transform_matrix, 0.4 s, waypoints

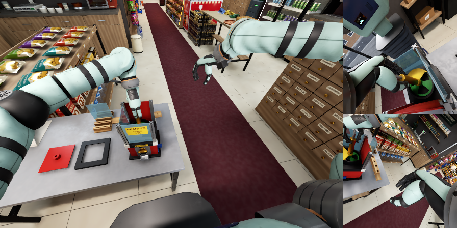R 509 -228 383, 0 0 -100, 86 50 0, 29, tips 12 18 105, 18 60 106, 3 60 105. L 476 47 276, 13 3 -99, 96 23 13, 16, tips 13 -22 104, 18 -52 106, 4 -50 105. Base. Head -12 45. Camera 107 -19 673, 64 -15 -75, -21 -98 1
right matrix: -0.502 0.865 -0.001 0.509 0.865 0.502 -0.001 -0.228 0.000 -0.001 -1.000 0.383; gripper: 0.029; thumb: 0.012 0.018 0.105; index: 0.018 0.060 0.106; middle: 0.003 0.060 0.105
left matrix: -0.235 0.963 0.129 0.476 0.972 0.233 0.030 0.047 -0.001 0.132 -0.991 0.276; gripper: 0.016; thumb: 0.013 -0.022 0.104; index: 0.018 -0.052 0.106; middle: 0.004 -0.050 0.105
base: 0.000 0.000 0.000
head: -0.208 0.787

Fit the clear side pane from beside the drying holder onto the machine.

right gripper: 0.030; index: 0.018 0.061 0.106
left matrix: -0.731 0.675 0.096 0.478 0.682 0.724 0.103 0.047 0.000 0.140 -0.990 0.276; gripper: 0.027; thumb: 0.013 -0.018 0.104; index: 0.019 -0.061 0.105; middle: 0.004 -0.059 0.105
head: -0.206 0.787
